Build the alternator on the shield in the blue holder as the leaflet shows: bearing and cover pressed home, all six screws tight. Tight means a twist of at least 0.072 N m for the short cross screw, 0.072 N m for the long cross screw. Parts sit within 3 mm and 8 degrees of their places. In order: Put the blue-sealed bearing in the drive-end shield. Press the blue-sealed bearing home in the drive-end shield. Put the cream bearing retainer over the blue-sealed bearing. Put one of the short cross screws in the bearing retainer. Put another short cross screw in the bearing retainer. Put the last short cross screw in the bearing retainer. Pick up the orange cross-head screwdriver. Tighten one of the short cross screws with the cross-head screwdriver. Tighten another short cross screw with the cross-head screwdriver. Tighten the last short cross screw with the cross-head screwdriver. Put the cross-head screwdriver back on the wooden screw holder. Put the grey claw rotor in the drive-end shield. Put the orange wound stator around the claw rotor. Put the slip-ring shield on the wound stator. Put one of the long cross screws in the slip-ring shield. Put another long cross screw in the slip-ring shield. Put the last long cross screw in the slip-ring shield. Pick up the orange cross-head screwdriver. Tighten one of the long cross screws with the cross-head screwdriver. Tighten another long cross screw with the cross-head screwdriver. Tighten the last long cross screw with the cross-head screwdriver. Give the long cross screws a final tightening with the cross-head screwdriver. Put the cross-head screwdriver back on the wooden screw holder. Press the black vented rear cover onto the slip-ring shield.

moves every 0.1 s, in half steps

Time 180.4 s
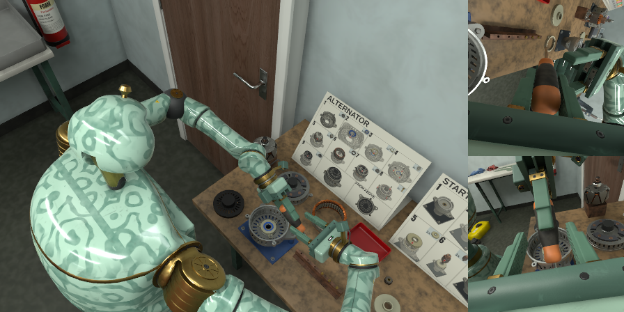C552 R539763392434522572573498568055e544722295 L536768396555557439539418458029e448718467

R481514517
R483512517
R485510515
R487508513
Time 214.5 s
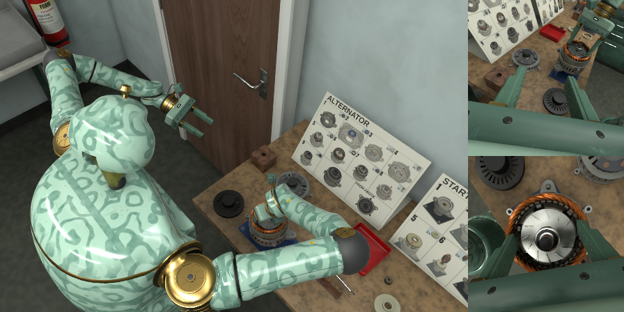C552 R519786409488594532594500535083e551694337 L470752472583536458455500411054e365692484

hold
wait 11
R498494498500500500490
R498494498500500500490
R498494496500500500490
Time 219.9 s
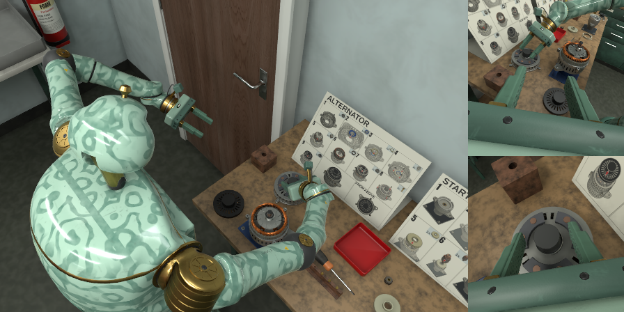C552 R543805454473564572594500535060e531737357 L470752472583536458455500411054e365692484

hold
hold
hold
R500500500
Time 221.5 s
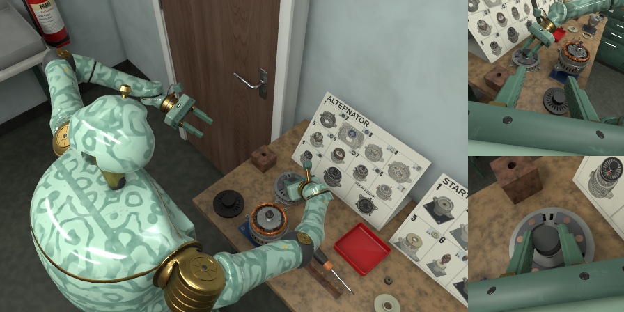C552 R543805455472565571593500536034e532736357 L470753472583536458455500411054e365692484

R496424494502486500500
R493406490502476500500
R489398483500470500500
R485402479500466500500
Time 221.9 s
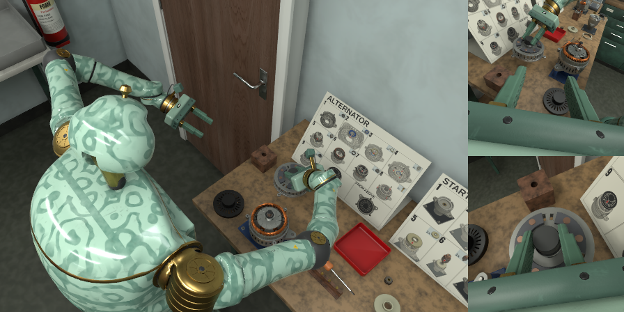C552 R542789453464565567588500547034e540726352 L470752472583536458455500411054e365692484

R484410473500462500500
R480416467500462502500
R477424458500462502500
R475432452502462500500
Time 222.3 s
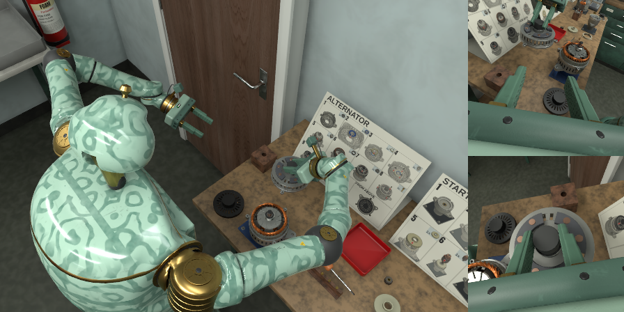C552 R537769446445565553570501572034e544716351 L470753472583536458455500411054e365692484

R471438446502462500500
R468446440500460502500
R464456430500460502500
R461466423500462502500
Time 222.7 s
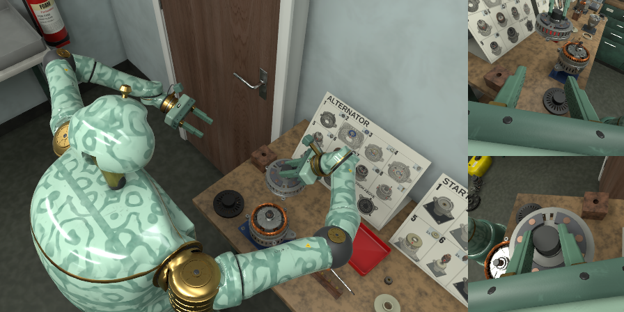C552 R530759433432565535546500589034e548709345 L470753472583536458455500411054e365692484

R457478413500462500500
R456492409500462502500
R457508411500468502500e511492457
R461520421500474502500
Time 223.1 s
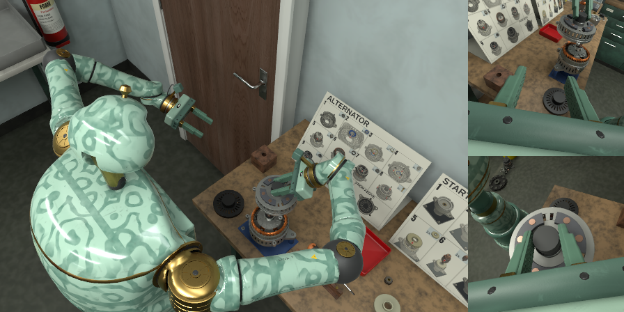C552 R521758415426565517522500598034e551707336 L470752472583536458455500411054e365692484

R473530446500484502500
R488536473500492502500
R497536492
R498532498500498500500
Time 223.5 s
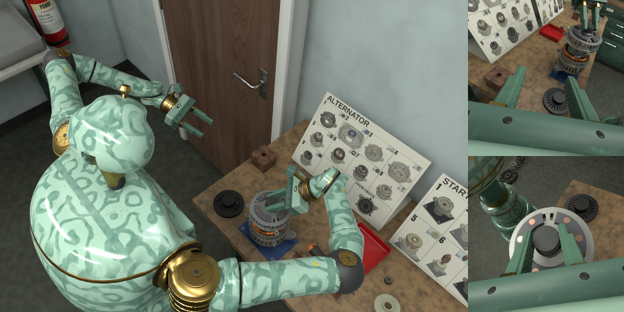C552 R518765407424564511515500599034e551710333 L470753472583536458455500411054e365692484

R500518500
hold
hold
hold
R500498498
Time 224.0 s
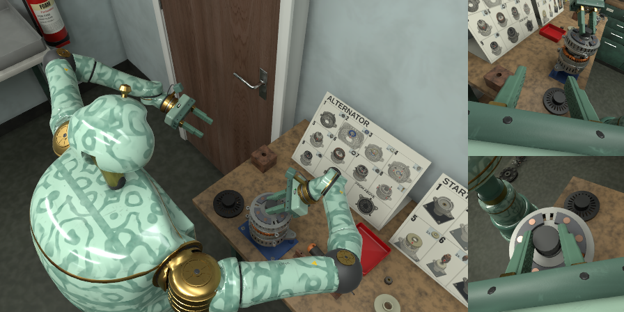C552 R518768408424564511514500599034e551711333 L470752472583536458455500411054e365692484

R498498498
hold
hold
hold
R498506500500502500500
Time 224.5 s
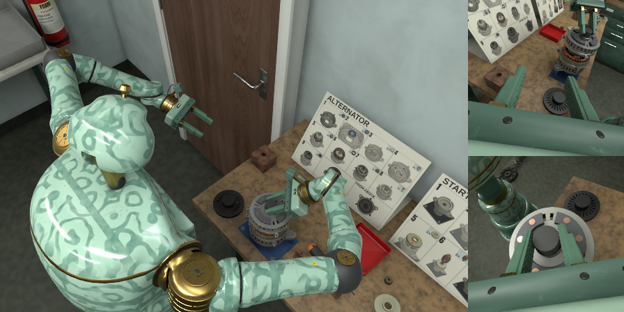C552 R517768407424564511514500599034e551711333 L470752472583536458455500411054e365692484

R498516500
R498522498502502500500
R498522500
R498520500
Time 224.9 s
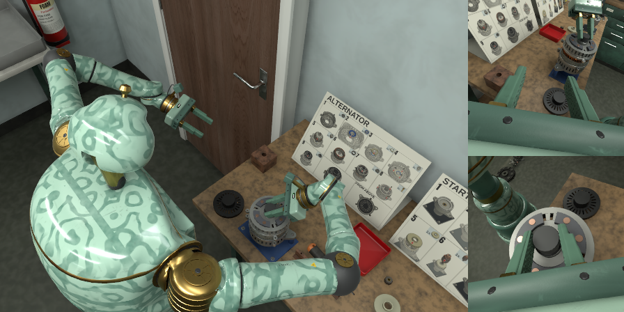C552 R517773408424564513516499599034e550714333 L470752472583536458455500411054e365692484

R498520500500500498500
R500520498
R500518498
R500516498
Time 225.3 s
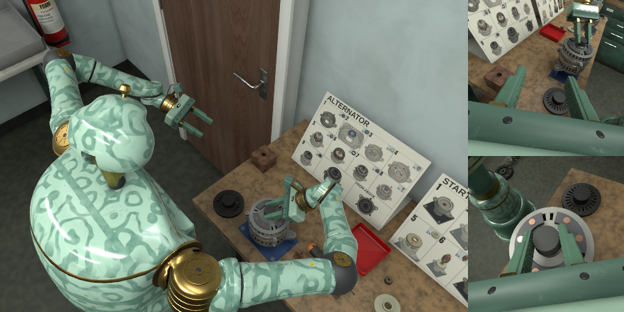C552 R517778408425565513516499599034e549716334 L470753472583536458455500411054e365692484

R500516496
hold
R498502496
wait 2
R498504496500500500519
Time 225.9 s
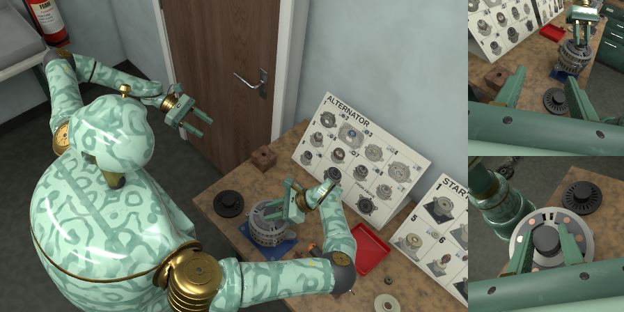C552 R517779408425565513516499599034e549717335 L470753472583536458455500411054e365692484

hold
hold
hold
hold
hold
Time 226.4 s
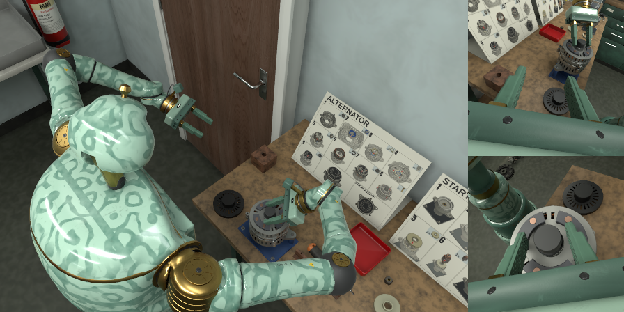C552 R517780408425565513516499599053e549718334 L470753472583536458455500411054e365692484

hold
hold
R500498500
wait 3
R510484499
R524468495500502498500
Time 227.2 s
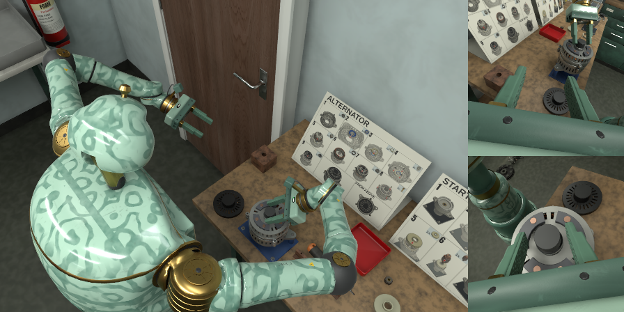C552 R519778408425565513516499599053e549717334 L470752472583536458455500411054e365692484

R535466490498512496500
R541474483498522492503
R544490477497534488500
R542502471495542486490
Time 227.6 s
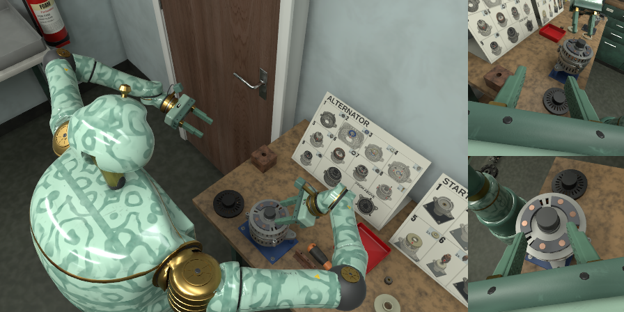C552 R527774404434570525535500594054e551713325 L470752472583536458455500411054e365692484

R538510470493546484500e503482426
R534514472493548484497e500482432
R532514474491548485500
R532514476489548487496
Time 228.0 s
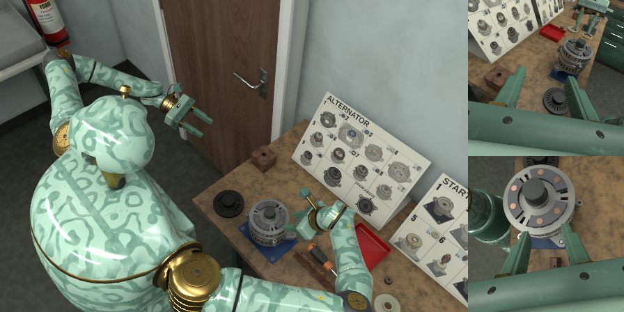C552 R534777398451578539562500578043e551709310 L470752472583536458455500411054e365692484

R530514476489548487500
R528516476487548487497
R528516476487548489500
R526516474485548491496
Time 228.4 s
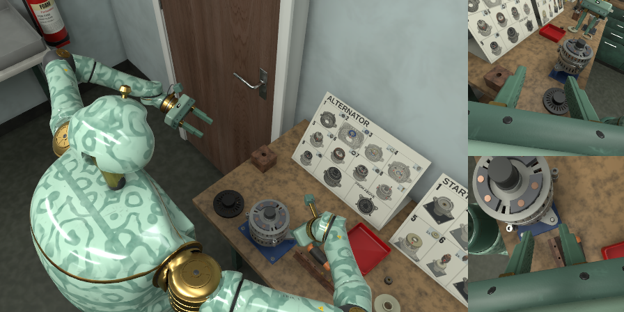C552 R541781392477587544588500548032e550707302 L470752472583536458455500411054e365692484

R526516474484548493500
R526516474484548493497
R524516473482550495500
R522518473482550497496
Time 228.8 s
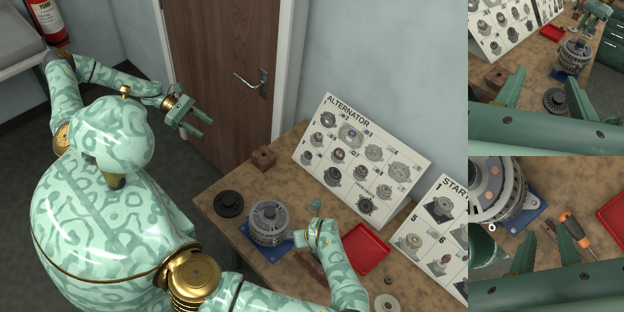C552 R546784387495593537599500513025e550706299 L470752472583536458455500411054e365692484

R522518471482548499500e502498506
R520518471482548501496e503496512
R520518471482548501500
R520522469482548503500
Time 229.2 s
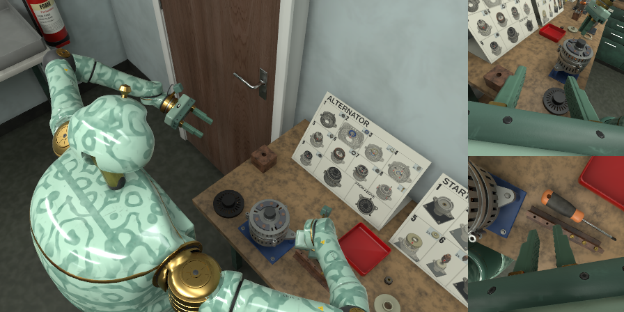C552 R550788381505597526598500482021e550706301 L470752472583536458455500411054e365692484

R520522469482548505500
R520524467484548507500
R518526467484548507500
R518530465483546509503
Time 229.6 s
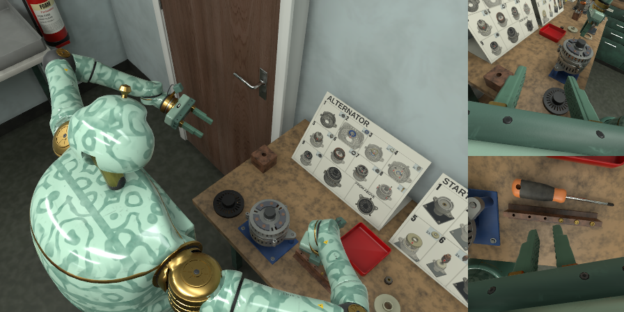C552 R555795373506599509583500445021e550708303 L470752472583536458455500411054e365692484

R516534467485544509500
R514536471489540509495
R509534479492530507500
R507526486496518504500
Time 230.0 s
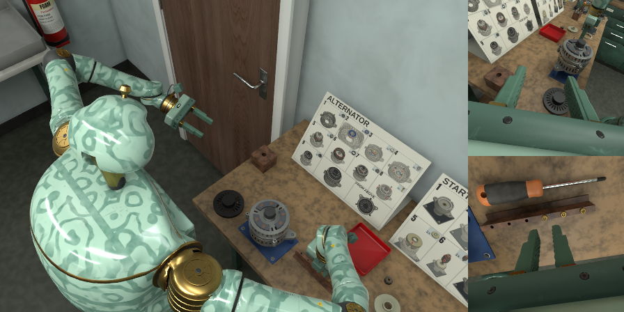C552 R558802368500600500566500425019e550712305 L470752472583536458455500411054e365692484

R502514494498508502500
hold
hold
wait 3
R506512506
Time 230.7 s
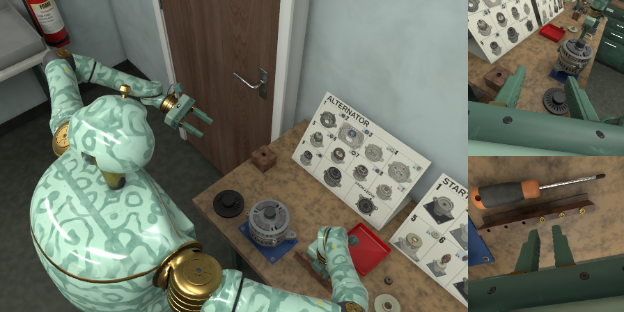C552 R558803368500600500564500423019e550713306 L470752472583536458455500411054e365692484

R511524513
R511526515
R507522510
R504520504
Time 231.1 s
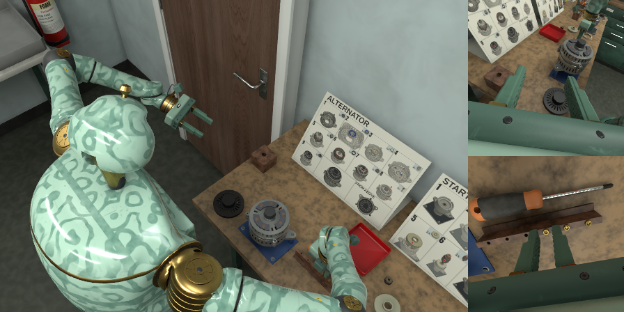C552 R560809370500600500564500423019e550716310 L470753472583536458455500411054e365692484

R502518502
R500510500
hold
hold
hold
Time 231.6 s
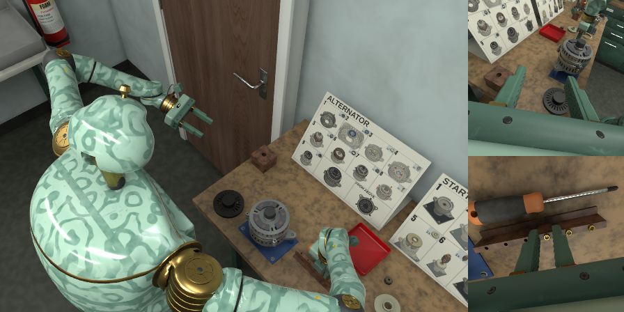C552 R560811371500600500564500423019e550717311 L470752472583536458455500411054e365692484

R500500500500500500482
hold
hold
R500498498
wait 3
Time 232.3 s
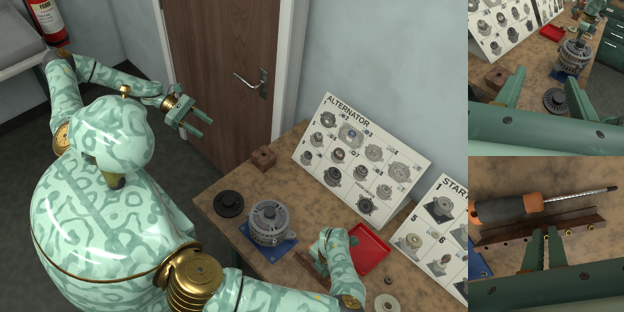C552 R560811370500600500564500424008e550717311 L470752472583536458455500411054e365692484

R500488500
R500474500
R500462500
R498456500
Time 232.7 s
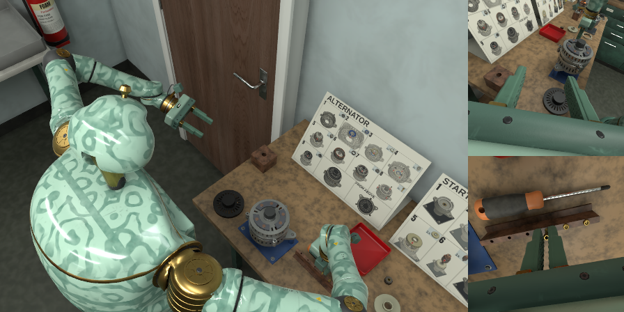C552 R560805370500600500564500424008e550715309 L470752472583536458455500411054e365692484

R498454502e505470490
R498452506
R489444521
R480436539
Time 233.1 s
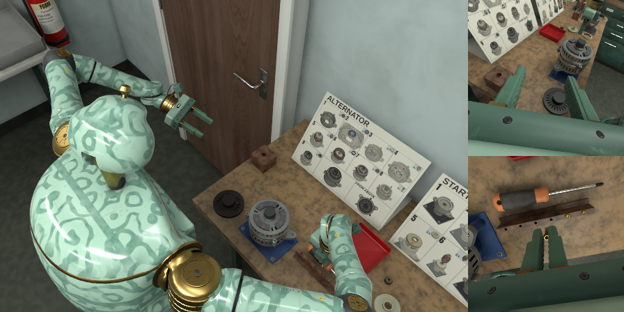C552 R559793374500600500564500424008e551709308 L470752472583536458455500411054e365692484

R473434554
R466438564
R462444572
R459450576500500500500
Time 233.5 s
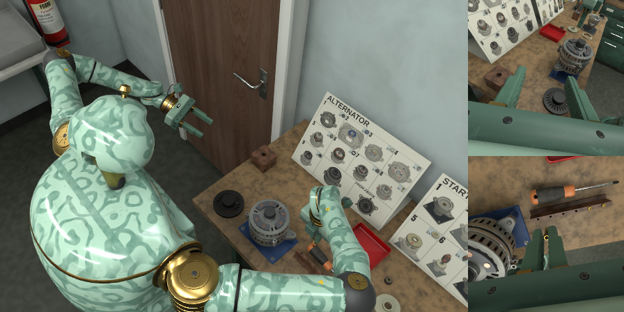C552 R552782386500600500565500424008e553704318 L470752472583536458455500411054e365692484

R459456578
R459460580
R457466581
R455474583
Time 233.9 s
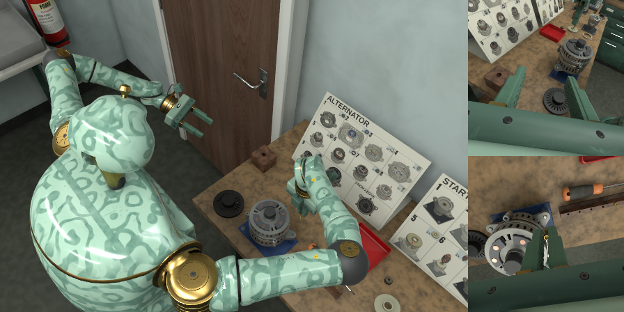C552 R542772405499600499565500424008e552701334 L470752472583536458455500411054e365692484

R457486581
R462500572
R471518552502498498500
R484532531
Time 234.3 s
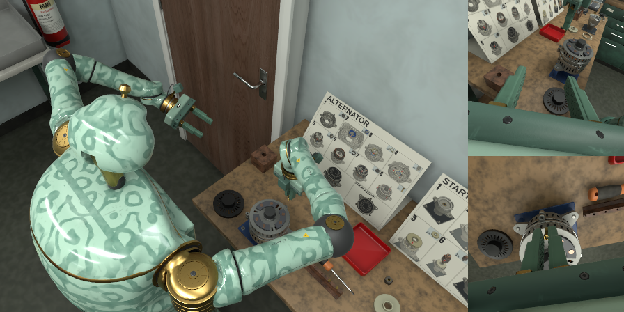C552 R535774419500600499565499424008e547702349 L470753472583536458455500411054e365692484

R493534514502500500500
R498530502
R500518498
hold
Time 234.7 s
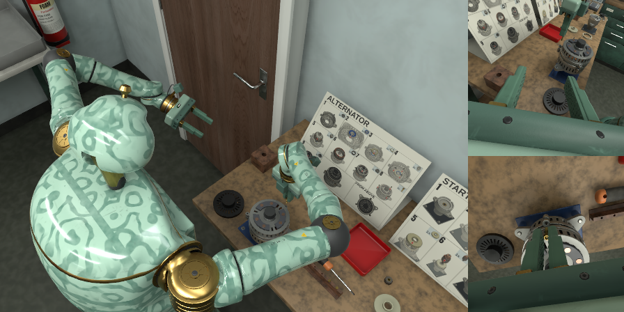C552 R534779420500600500565500424008e546706351 L470752472583536458455500411054e365692484

hold
R500498500
R500500500
R498510500500500498500
R496522500
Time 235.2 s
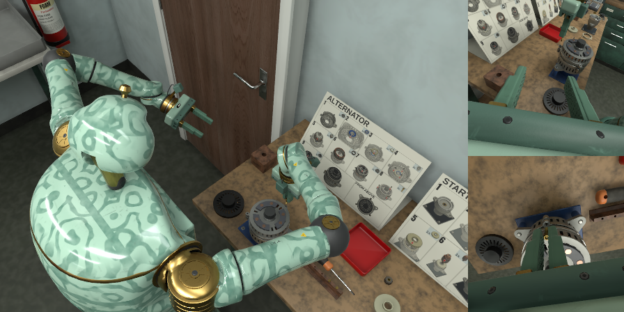C552 R534780420500600500565500424008e546707352 L470752472583536458455500411054e365692484

R498520500
R498514498
R498510498
R500508498
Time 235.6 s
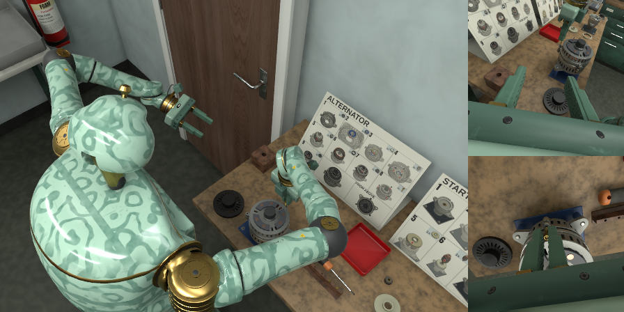C552 R534784420501600500565499424008e545709352 L470752472583536458455500411054e365692484

R500510500
R500510500
R500506500
hold
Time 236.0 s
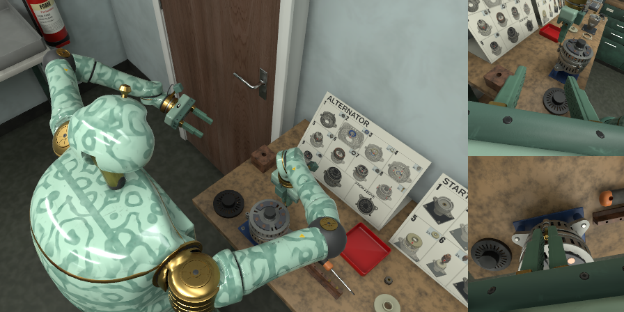C552 R534786420501600500565500424008e545710352 L470752472583536458455500411054e365692484

R498500500
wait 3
R500508498
R500516498
R500516500
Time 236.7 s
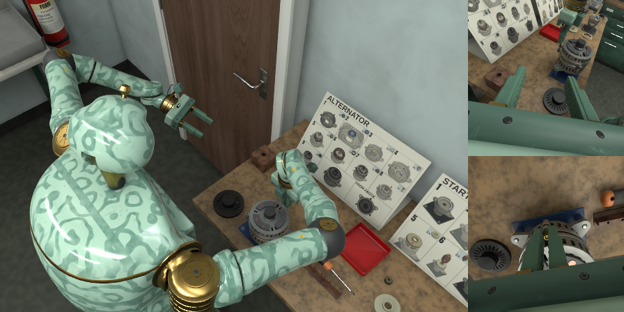C552 R534787420501600500565500424008e545711352 L470752472583536458455500411054e365692484

R500512500
R500508500
hold
hold
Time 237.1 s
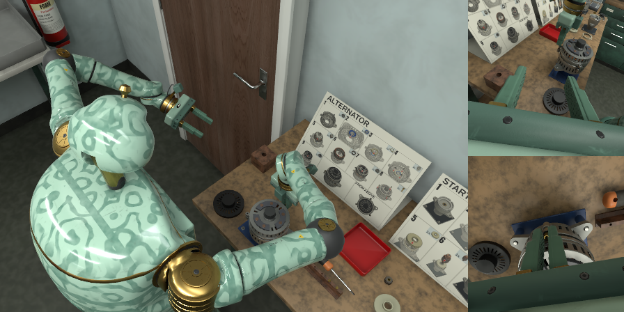C552 R534790420501600500565499424008e544712353 L470752472583536458455500411054e365692484

hold
R500498498500500498514
R500498498500500498509
hold
hold
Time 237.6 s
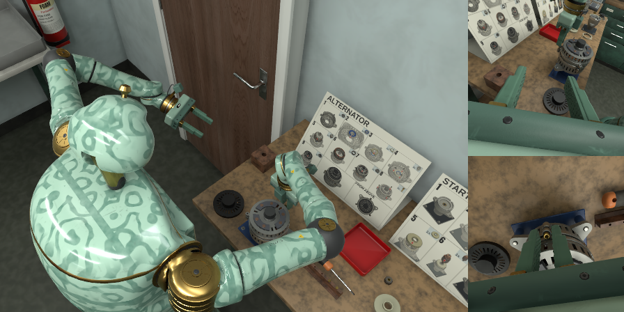C552 R534790420501600500565499424017e545712353 L470752472583536458455500411054e365692484

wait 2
R500480502
R504458502
R508444495
R511442485
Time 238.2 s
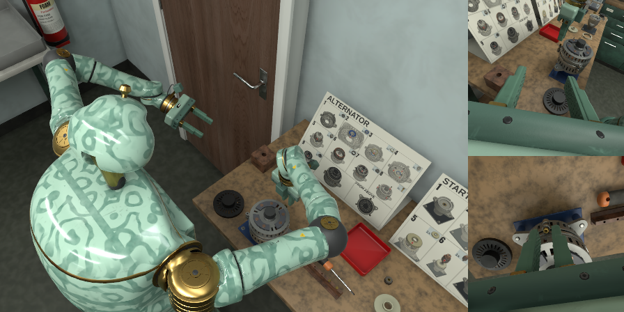C552 R535784420501600500565499424017e546708352 L470752472583536458455500411054e365692484

R520456465
R527474446498500502500
R537498424
R544514411
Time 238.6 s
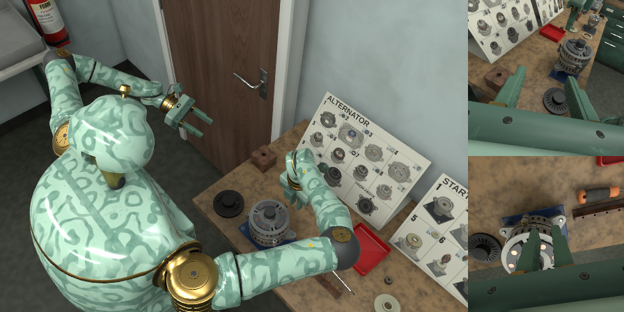C552 R541776409501600500565499424017e550703340 L470752472583536458455500411054e365692484

R544528405
R544536407
R542544408500502502500
R542548408
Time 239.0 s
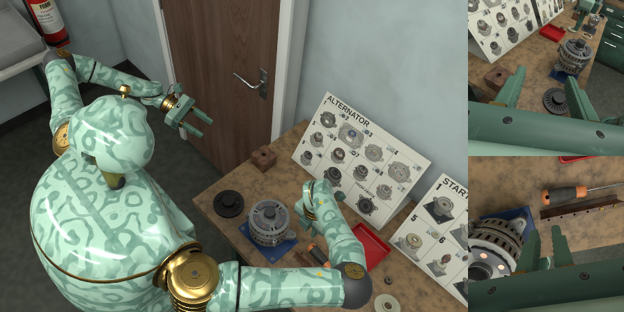C552 R550784389500600500565500424017e553706321 L470752472583536458455500411054e365692484

R540550410
R539552412
R537556416
R533554424e489512453
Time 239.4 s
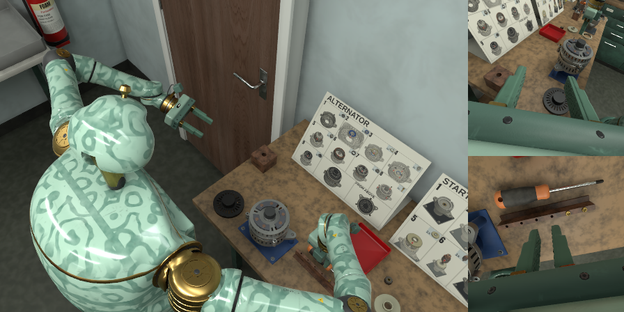C552 R559796370500600500564500423017e551709306 L470752472583536458455500411054e365692484

R523546445e492508471
R516534465500500500500
R507518484
hold
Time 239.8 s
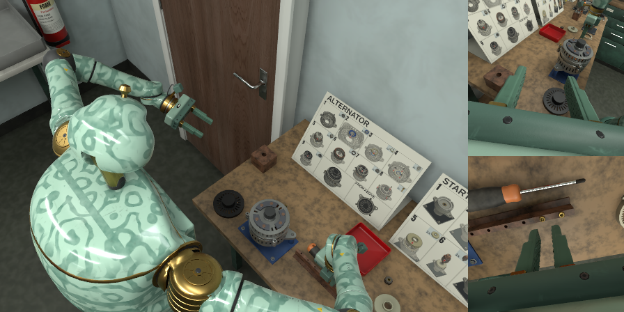C552 R563803362500600500564500423017e549711302 L470752472583536458455500411054e365692484

R500498500
hold
R500502500
R502512504
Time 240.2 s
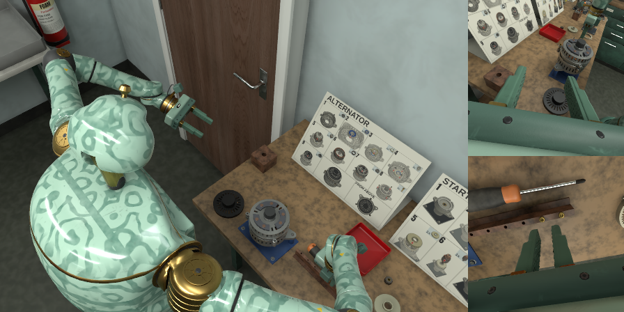C552 R563804362500600500564500423017e549711302 L470752472583536458455500411054e365692484

R502524508
R502526508
R500522506
R500518502500500500500
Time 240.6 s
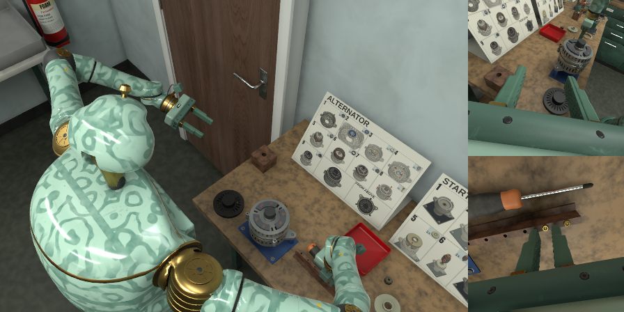C552 R563809363500600500564500423017e549714305 L470752472583536458455500411054e365692484

R500516500
R500510500
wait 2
R500500498
R500500498500500500483
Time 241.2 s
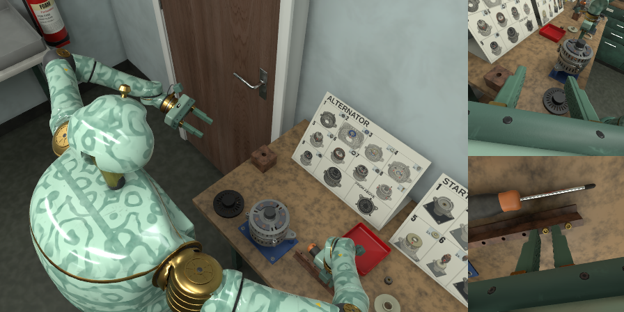C552 R563811363500600500564500423017e549715306 L470752472583536458455500411054e365692484

hold
hold
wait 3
R500488500
R500474500
